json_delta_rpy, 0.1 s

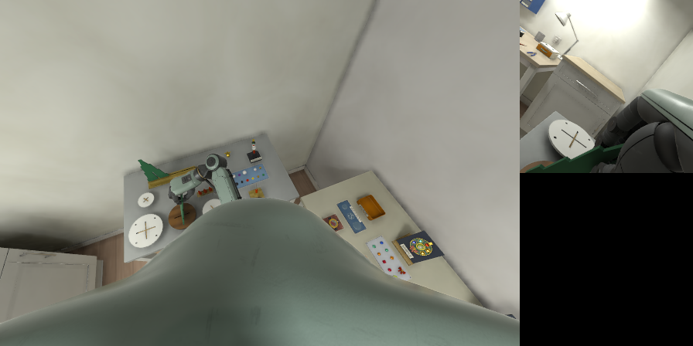R 387 362 969, -17 39 -90, -34 84 43, 0, tips 21 44 148, 32 62 150, 8 62 149, -13 52 67. Base. Camera 96 -1 1728, 49 0 -87, -1 -100 0

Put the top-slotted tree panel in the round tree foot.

{"arm": {"position": {"x": -2.4, "y": 5.6, "z": 2.1}, "rotation": {"roll": -2.3, "pitch": -1.1, "yaw": 0.0}}}
